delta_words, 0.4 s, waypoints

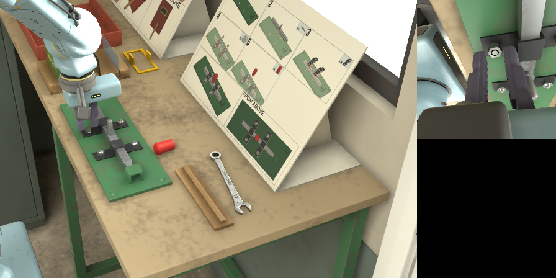R -231 711 998, 0 100 1, 89 0 46, 17. Camera 1667, 1 60 80, 100 -2 0

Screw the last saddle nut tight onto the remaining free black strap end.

R right 3 down 7 near 3 ccw 26
